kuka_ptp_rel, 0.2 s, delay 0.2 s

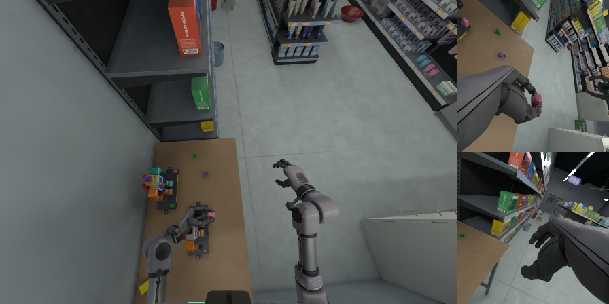R joints -21 4 136 20 -58 0, 403 -215 331, 31 29 -90, 94 7 34, 50, tips 15 15 124, 23 79 125, 5 79 125, -11 40 66, -27 37 60. L joints -44 -5 136 50 -63 40, 232 70 285, 3 -97 -23, -83 -15 54, 7, tips 15 -31 124, 22 -62 125, 5 -45 63, -12 -43 55, -28 -40 50. Torso joints 670. Base. Head 0 66. Camera 219 0 979, 41 0 -91, 0 -100 0

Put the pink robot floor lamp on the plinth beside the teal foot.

R: PTP_REL {A1 0.07, A2 -0.01, A3 -0.03, A4 0.00, A5 -0.02, A6 0.00}
R: GRIP(49.9)
L: PTP_REL {A1 0.06, A2 0.01, A3 -0.01, A4 -0.01, A5 -0.02, A6 0.03}
L: GRIP(0.0)
SET_base({forward 35.9, left 24.7, turn_left -6.46})
